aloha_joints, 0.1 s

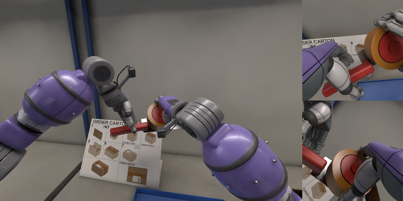R joints 88 15 -42 111 16 -74 31, 612 31 368, 65 18 -74, 66 36 66, 96, tips 17 -13 122, 22 113 120, 4 106 125, -12 99 122. L joints 110 38 -50 94 73 -101 72, 558 130 347, -15 -42 -90, -93 -25 27, 70, tips 15 -5 125, 21 -90 126, 4 -90 125, -12 -90 121. Torso joints 434. Base. Head 8 15. Camera 178 12 546, 96 14 -25, 14 -99 0
[1.927, 0.668, -0.873, 1.644, 1.278, -1.768, 1.260, 0.73, 0.015, -0.005, 0.125, 0.021, -0.090, 0.126, 0.004, -0.090, 0.125, -0.012, -0.090, 0.121, 1.530, 0.268, -0.735, 1.929, 0.278, -1.289, 0.539, 1.00, 0.017, -0.013, 0.122, 0.022, 0.113, 0.120, 0.004, 0.106, 0.125, -0.012, 0.099, 0.122, 0.434, 0.000, 0.000, 0.000, 0.141, 0.255]

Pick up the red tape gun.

[1.875, 0.669, -0.883, 1.703, 1.252, -1.740, 1.305, 0.73, 0.015, -0.004, 0.125, 0.021, -0.090, 0.125, 0.004, -0.089, 0.125, -0.012, -0.090, 0.121, 1.530, 0.269, -0.732, 1.931, 0.280, -1.291, 0.540, 0.96, 0.013, 0.019, 0.124, 0.019, 0.074, 0.127, 0.006, 0.075, 0.124, -0.012, 0.093, 0.122, 0.434, 0.000, 0.000, 0.000, 0.140, 0.257]
